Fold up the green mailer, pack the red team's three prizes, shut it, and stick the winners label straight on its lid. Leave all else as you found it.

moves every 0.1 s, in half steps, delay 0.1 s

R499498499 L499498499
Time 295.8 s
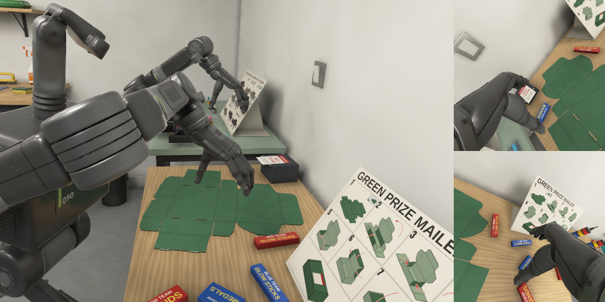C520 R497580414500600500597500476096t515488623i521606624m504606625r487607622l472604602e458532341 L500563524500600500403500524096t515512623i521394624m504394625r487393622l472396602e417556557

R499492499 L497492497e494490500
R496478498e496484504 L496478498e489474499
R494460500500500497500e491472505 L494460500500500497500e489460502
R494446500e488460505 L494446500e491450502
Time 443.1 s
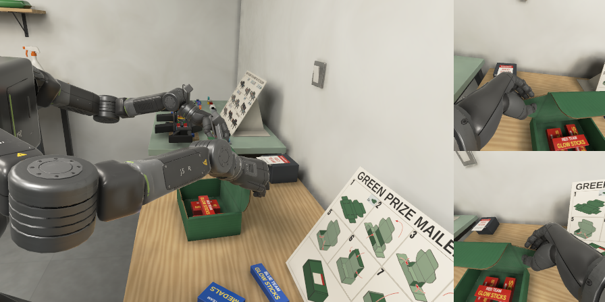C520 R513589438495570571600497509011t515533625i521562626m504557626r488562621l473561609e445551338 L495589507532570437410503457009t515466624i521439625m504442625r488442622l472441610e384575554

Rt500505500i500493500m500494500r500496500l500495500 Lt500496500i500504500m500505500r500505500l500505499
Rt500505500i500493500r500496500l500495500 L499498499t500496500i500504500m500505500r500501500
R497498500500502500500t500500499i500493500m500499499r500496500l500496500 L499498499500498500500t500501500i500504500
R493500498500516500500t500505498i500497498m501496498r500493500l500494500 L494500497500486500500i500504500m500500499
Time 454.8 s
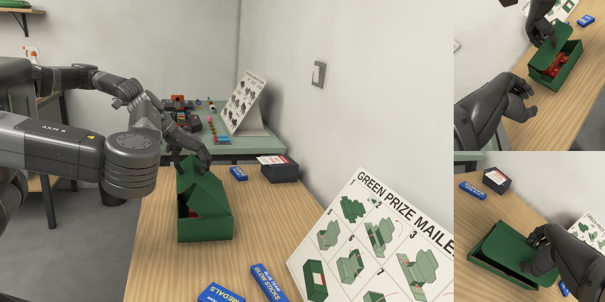C520 R475596465512599502598487517044t515519624i521578625m504578625r488574621l472576610e456557380 L447595506513599495407514534024t515473624i522434626m504434625r488434622l473432609e360547570

R490514495504500480500t500505499i500495499m500496499r500498500l500497500
R490516495502500479500t500505499
R489516497504500478500l500498500
R489514497505500476500m500497500r500498500e498510504
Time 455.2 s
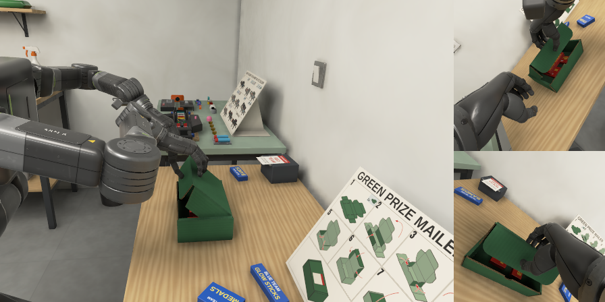C520 R473598464528596505595472516039t515521624i521575625m504575624r488573621l472573610e455560380 L447595506513599495407514534024t515473624i522434626m504434625r488434622l473432609e360547570

R490514495505500476500
R492514497503500476500l500499500
R492516497504500478500t500504500i500497500r500498500
R492516497504500478500
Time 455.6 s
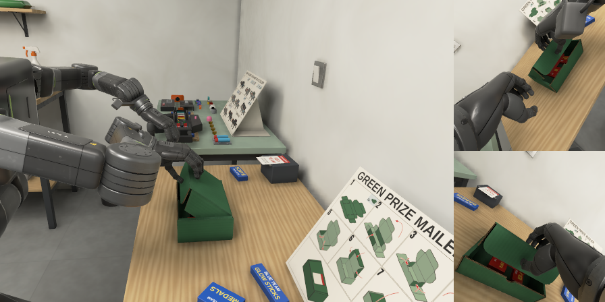C520 R472601464543590507588456515036t515523624i521574625m504574625r488572621l472572610e455563382 L447595506513599495407514534024t515473624i522434626m504434625r488434622l473432609e360547570

R493516495504500478500t500504500i500497500m500498500l500499500
R494516497504500478500t500504499i500497500m500497500r500498500l500498500
R494516497504500480500t500504499i500496500
R494518497502500479500r500498499e495512515
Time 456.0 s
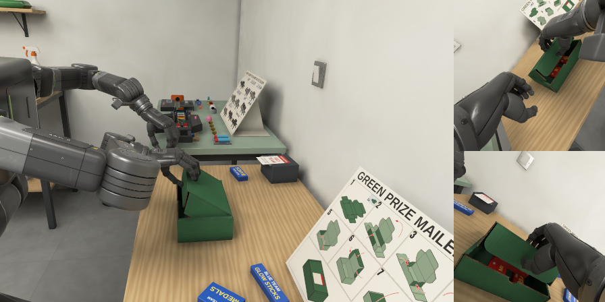C520 R471603464557582510580442514033t515524624i521573625m504573625r488571622l472571610e454566383 L447595506513599495407514534024t515473624i522434626m504434625r488434622l473432609e360547570

R494522497504500475500t500504500r500498499l500499500e495514518
R493526495506500471500m500498500
R493526495504500475500t500504500m500498500r500499500l500499500
R494524497504500480500t500505500i499497500r500501501l500498500e487532509
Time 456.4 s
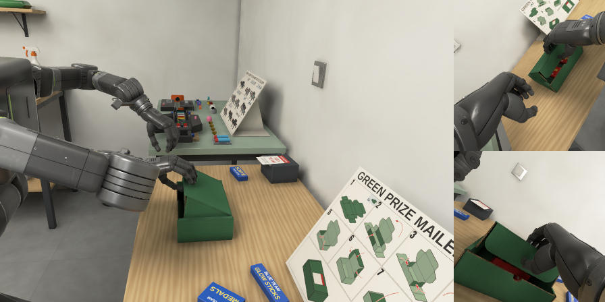C520 R470607464571570513569428512031t515525624i521571625m504572625r488570621l472570610e452570387 L447595506513599495407514534024t515473624i522434626m504434625r488434622l473432609e360547570

R497516497t500505499e489524502
Ri500496499m500497499
R502500496499502499500t500502499i500497499r500499500
Rt500501500m500498500
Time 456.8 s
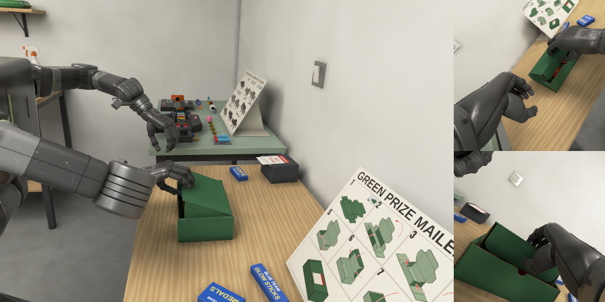C520 R470609464575565514564424511030t515526624i521571625m504571625r488571622l472568610e451573387 L447595506513599495407514534024t515473624i522434626m504434625r488434622l473432609e360547570

R500500497500500500500t500501500i500498500
Rt500501500i500499500m500499500
R500498497499500511500t500501500
R499496499496500522500t500500499i500500499m500500499r500501500l500501500
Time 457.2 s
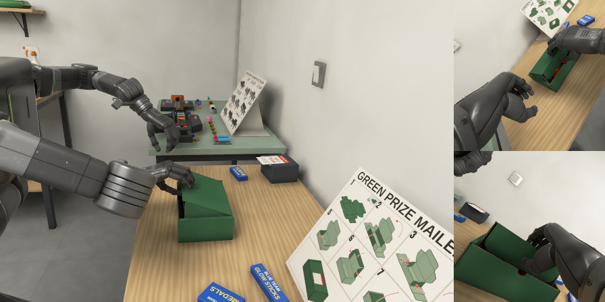C520 R470609464575565513564424511031t515525624i521571625m504571625r488570622l472568610e451573387 L447595506513599495407514534024t515473624i522434626m504434625r488434622l473432609e360547570

R499494499496500528500t500499500i500501500m500501500r500502500l500502500
R497494497496500528500t500499500i500502500m500502500r500503500l500503500
R497496497496500525500t500499500i500502500m500502500r500503500l500503500
R496498498496500522500t500495500i500505500m500505500r500506500l500507500e505488493
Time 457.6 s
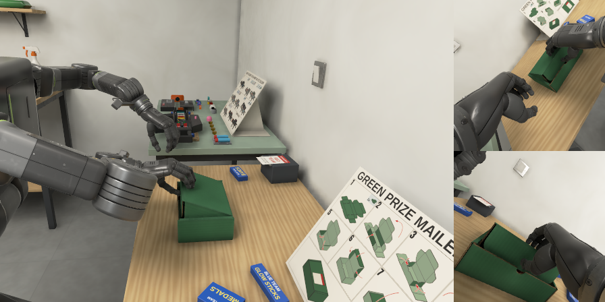C520 R469609464561579511578438513037t515522624i521574625m504574625r487573622l472570610e452571384 L447595506513599495407514534024t515473624i522434626m504434625r488434622l473432609e360547570

R497500497496500522500t500489500i500509500m500509500r500509500l500513500
R494502497496500522500t500490500i500510500m500509500l500512500
R490510495496500522500t500494500i500508500m501508500
R486518496496500522500i499505500
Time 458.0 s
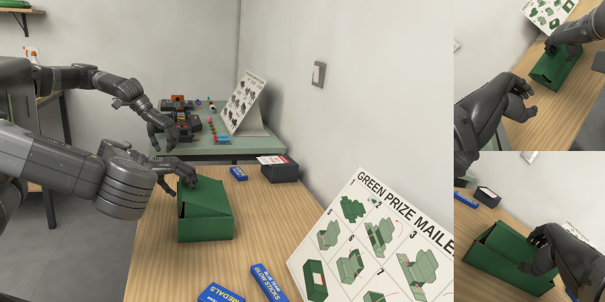C520 R468609463548588508586452515057t514512624i521585625m504584625r487582622l472583610e452570382 L447595506513599495407514534024t515473624i522434626m504434625r488434622l473432609e360547570

R486526496498500518500i499502500
R488528495499500514500i499500500m500499500
R490526495499500511500i500498500m500497500
R494524497498500510500i500497500m500495500e500506500
